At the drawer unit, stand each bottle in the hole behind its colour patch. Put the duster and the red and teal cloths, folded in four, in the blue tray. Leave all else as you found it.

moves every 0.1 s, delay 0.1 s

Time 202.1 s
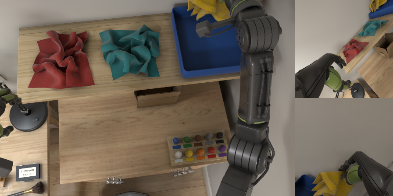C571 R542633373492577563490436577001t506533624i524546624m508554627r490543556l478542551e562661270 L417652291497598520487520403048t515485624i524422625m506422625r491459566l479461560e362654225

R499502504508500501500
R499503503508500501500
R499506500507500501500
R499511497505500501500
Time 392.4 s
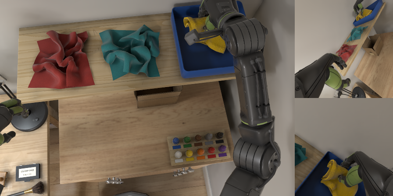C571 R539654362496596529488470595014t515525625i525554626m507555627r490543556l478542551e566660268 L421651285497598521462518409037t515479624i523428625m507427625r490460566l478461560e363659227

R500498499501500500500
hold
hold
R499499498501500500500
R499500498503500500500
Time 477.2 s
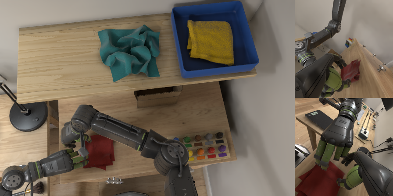C571 R437748290522597493403521485050t515514625i524580625m506580625r490540566l479539559e518699270 L437748271542586529414548484044t515483624i524424625m506423625r490460566l478461560e361717190

R517498500 L494490493492495505500
R518498499 L493489492491494506500
R517499497501500502500 L492489491492492507500
R514501495501500504500 L494490492493491508500
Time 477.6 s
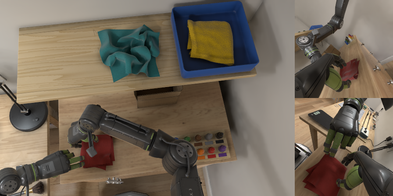C571 R444747290522597493403520485052t515513625i524580625m506581625r490540566l479539559e524699270 L433744268532592522412538471045t515483624i524423625m506423625r490460566l478461560e356710190

R511502494502500506500 L496490494495490508500
R509503493502500506500e520506496 L498491496498488508500
R509504492502500507500 L498492496499487508500
R508504492502500507500 L498492496499488507500
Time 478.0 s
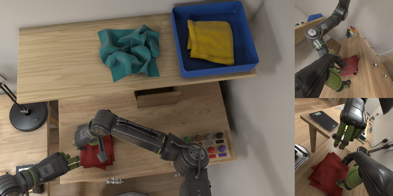C571 R447749288513599496402513486052t515513625i524580625m506581625r490540566l479539559e533702269 L430741266517596520414525455046t515484624i524423625m506423625r490460566l478461560e353704189

R507504493502500507500 L498492497499488507500
R506504493502500506500 L499493497500489507500
R506503494502500505500 L499494498500491506500
R505502495501500504500 L499495498499492505500
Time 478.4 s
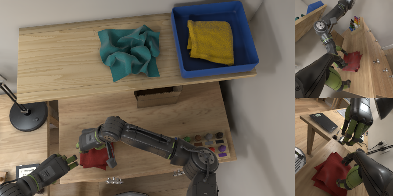C571 R450751285504600499401504486052t515513625i524580625m506581625r490540566l479539559e541706266 L428738265504598522421516441046t515484624i524423625m506423625r490460566l478461560e352704190

R504501496501500503500 L500496498499494504500
L500498498500497502500
L500499499500499501500
hold
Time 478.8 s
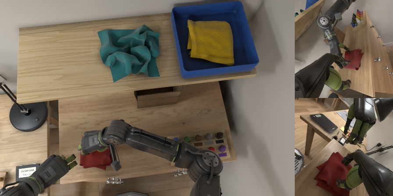C571 R451752284500600500401500486052t515513625i524580625m506581625r490540566l479539559e544708264 L427737265498598521425512435046t515484624i524423625m506423625r490460566l478461560e353705191

R501499499
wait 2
R501502499
R500505499500501501500
R500508499
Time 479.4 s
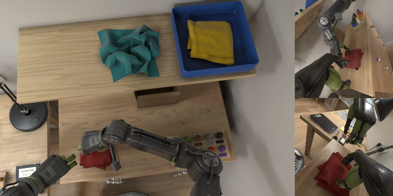C571 R451752284501600500401500486052t515513625i524580625m506581625r490540566l479539559e544708264 L427737265497598521425512435046t515484624i524423625m506423625r490460566l478461560e353705191

R500509499
R500508499
R500504500
R501501499
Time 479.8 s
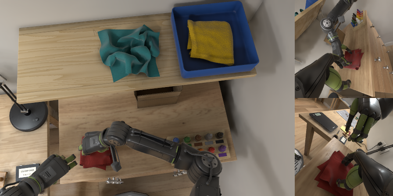C571 R450756284500600500401500487052t515513625i524580625m506581625r490540566l479539559e544710263 L427737265497598521425512435046t515484624i524423625m506423625r490460566l478461560e353705191

R501500499
hold
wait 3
R501500499
R501501499
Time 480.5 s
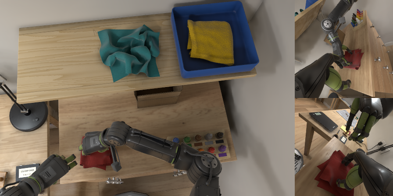C571 R450757284500600500401500487052t515513625i524580625m506581625r490540566l479539559e544710263 L427737265497598521425512435046t515484624i524423625m506423625r490460566l478461560e353705191

R501502499
R501503499
R501503499
R501503499
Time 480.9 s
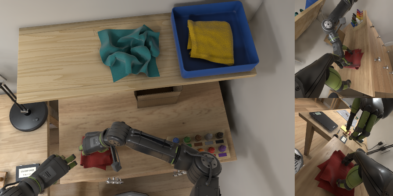C571 R450758284500600500401500487052t515513624i524580625m506580625r490540566l479539559e544710263 L427737265497598521425512435046t515484624i524423625m506423625r490460566l478461560e353705191

hold
Rm500501500
Rt501500500
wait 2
Ri499501500
Rt500505500i500495500m500496500
hold
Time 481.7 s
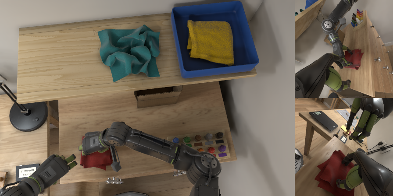C571 R450758284500600500401500487053t515513624i524581625m506581625r490540566l479539559e544710263 L427737265497598521425512435046t515484624i524423625m506423625r490460566l478461560e353705191

Ri500495500m500495500
Rt500505500i500495500m500495500
R501503499i500495500m500495500
Rt500505500i500495500m500495500
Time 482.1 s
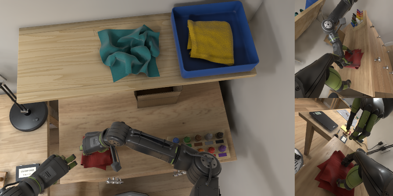C571 R450758284500600500401500487045t515514624i524574625m506574625r490540566l479539559e544710263 L428737265497598521425512435046t515484624i524423625m506423625r490460566l478461560e353705191

Rt500501500i500495500m500495500
Ri500495500m500495500
R501502499i500495500m500495500
Rt500501500i500494500m500495500
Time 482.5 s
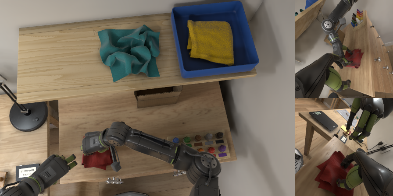C571 R450758284500600500401500487040t515514624i524569626m506568625r490540566l479539559e544710263 L427737264497598521425512435046t515484624i524423625m506423625r490460566l478461560e353705191

Ri500494500m500495500
R502503499t500501500i500494500m500495500
Ri500494500m500495500
Ri500493500m500495500
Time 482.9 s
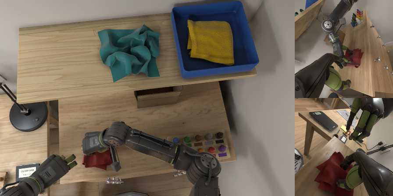C571 R450758284500600500401500487034t515513624i524563626m506562625r490540566l479539559e544710263 L427737264497598521425512435046t515484624i524423625m506423625r490460566l478461560e353705191

Ri499493499m500495500
Ri499492499m500495500
Ri500493499m500495500
Ri500494500m500495500
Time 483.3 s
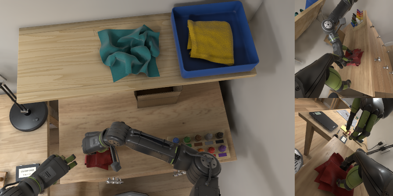C571 R450758284500600500401500487027t515513624i524555626m506556625r490540566l479539559e544710263 L427737264497598521425512435046t515484624i524423625m506423625r490460566l478461560e353705191

Ri500495500m500495500
Ri499494499m500495500
Rm500494500
R502502499t500510500m500498499r500500499
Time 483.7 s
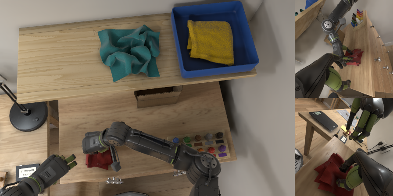C571 R450758284500600500401500487020t515513624i524548625m506550626r490540566l479539559e544710263 L427737264497598521425512435046t515484624i524423625m506423625r490460566l478461560e353705191

Rt501515499i499498499m499497498r500500497l500500498
R502503499t501518498i499497499m499495497
Rt501515498r500500497l501500497
Rt501513498m500495498r500500497
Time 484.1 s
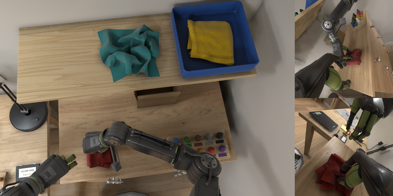C571 R450758284500600500401500487008t515522624i522544623m506547624r490540564l479539557e544710263 L428737265497598521425512435046t515484624i524423625m506423625r490460566l478461560e353705191

Rr500500497l501500498
Rt500512498r500500497l500500498
R501502498r500500497l500500498
Rt500512498l500500498
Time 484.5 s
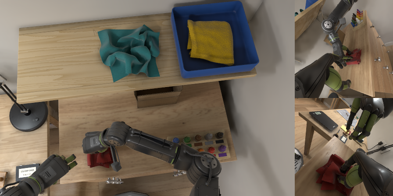C571 R450758284500600500401500487006t516524624i523544624m507546624r490540560l479539555e544710263 L428737265497598521425512435046t515484624i524423625m506423625r490460566l478461560e353705191

Rt500512498r500501497l500501498
Rl500501498
R501503499
Rm499495498r499501499l500501499
hold
